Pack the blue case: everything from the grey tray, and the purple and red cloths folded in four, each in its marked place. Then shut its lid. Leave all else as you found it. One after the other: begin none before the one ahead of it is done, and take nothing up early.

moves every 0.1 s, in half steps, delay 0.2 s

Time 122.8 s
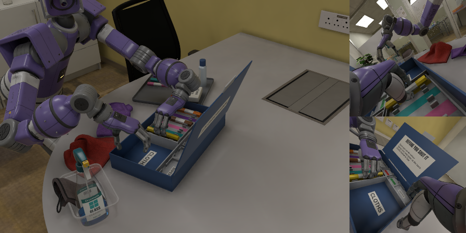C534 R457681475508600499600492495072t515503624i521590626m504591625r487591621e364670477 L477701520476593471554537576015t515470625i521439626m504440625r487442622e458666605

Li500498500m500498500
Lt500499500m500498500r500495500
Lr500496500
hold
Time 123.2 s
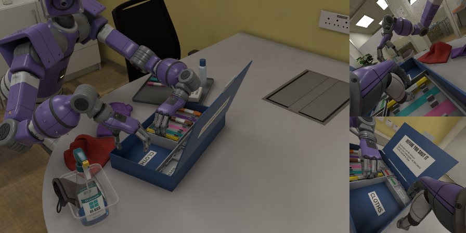C534 R457681475508600499600492495072t515503624i521590626m504591625r487591621e364670477 L477701520476593471554537576020t515472625i521437626m504437625r487439622e458666606

hold
L500486503e509492511
L500468503e517484517
L501448514502500499500e521484529
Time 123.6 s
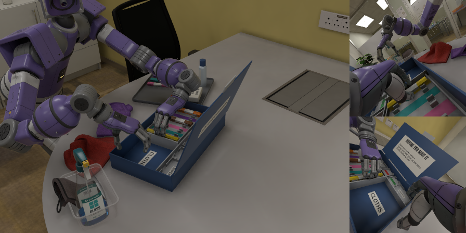C534 R457681475508600499600492495072t515503624i521590626m504591625r487591621e364670477 L477700520476593471554537576019t515471625i521436626m504436625r487436622e458666606

L498440532503498497500
L497454557505496496500i500499500
L495480581506494498500
L494500592509492498500r500499500
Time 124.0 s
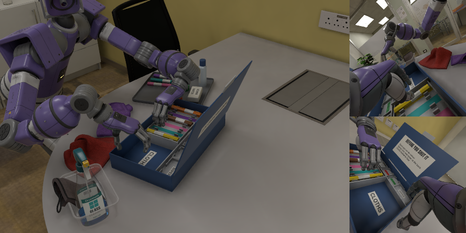C534 R457681475508600499600492495072t515503624i521590626m504591625r487591621e364670477 L477690525478593473554535577019t515470625i521436626m504436625r487436622e462664612

L494504595509492498500
L493502593509494498500t500501500m500499500
L494504595509494498500e497508592
L494504592509494498500
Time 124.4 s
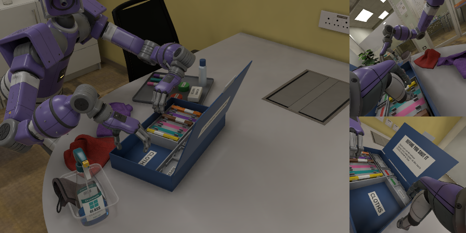C534 R458681475508600499600492495072t515503624i521590626m504591625r487591621e364670477 L476689544481595477550530581020t515470625i521436626m504436625r487435622e463670630

L494504592510494497500
L494502592510494497500i500499500
L494502595510492497500
L493504593507492497500r500499500
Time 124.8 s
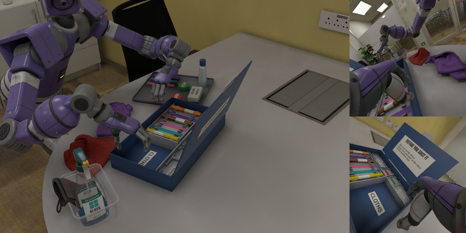C534 R458681475508600499600492495072t515503624i521590626m504591625r487591621e364670478 L475690564485597482546523586021t515471625i521436626m504435625r487435622e461671649

L494504595507494497500
L494502592509494498500
L494502592510494497500
L494504592510492497500t500501500m500499500
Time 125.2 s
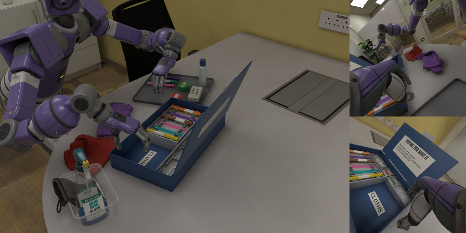C534 R457681475508600499600492495072t515503624i521590626m504591625r487591621e364670478 L473690584488598487542517589022t515471625i521435626m504435625r487434622e456670667

L494504592510492497500
L494502592509494498500i500499500
L494502592509494498500e455452575
L494504592509494498500t500501500m500499500r500499500
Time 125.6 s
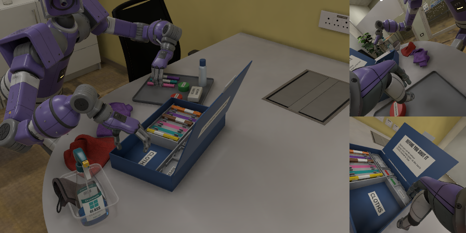C534 R457681475508600499600492495072t515503624i521590626m504591625r487591621e364670478 L472691603492599493537509592023t515472625i521435626m504434625r487434622e448665683

L494508595509494495500
L495530573507494497500
L496558549
L499568524503498500500
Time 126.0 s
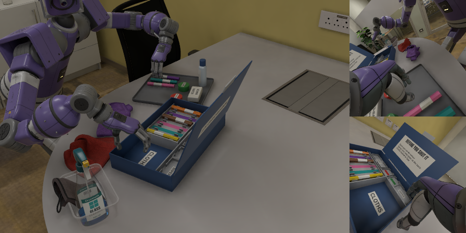C534 R457681475508600499600492495072t515503624i521590626m504591625r487591621e364670478 L471692623495600499533503594024t515473625i521434626m504433625r487433622e438654698

L499560508
L500542500
L502528499
L500518500
